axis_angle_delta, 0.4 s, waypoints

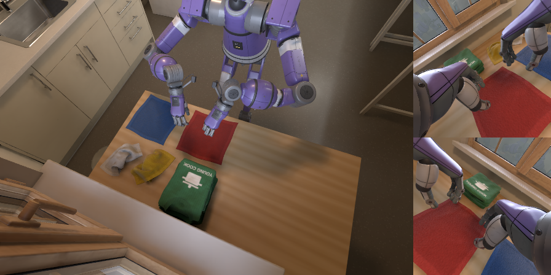R 499 -93 953, -7 14 -99, 97 24 -3, 37, tips 15 21 124, 21 73 126, 4 73 126, -12 73 121. L 499 33 953, -7 -14 -99, -97 24 4, 36, tips 15 -21 125, 21 -73 125, 4 -73 125, -13 -73 122. Base. Camera 920 265 1816, -37 -24 -90, -39 92 -8

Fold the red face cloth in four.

right position: 1.4 0.0 -1.0; rotation: -0.55 -0.32 -0.78 1.6; gripper: 3.1; thumb: 0.0 0.4 -0.1; index: 0.0 -0.3 -0.1; middle: 0.0 -0.3 -0.1; ring: 0.0 -0.3 0.0
left position: 1.3 0.9 -0.9; rotation: 0.62 -0.15 0.77 1.6; gripper: 3.1; thumb: 0.0 -0.4 0.0; index: 0.0 0.2 0.0; middle: 0.0 0.2 0.0; ring: 0.0 0.3 0.0
base: 0.0 0.0 0.0
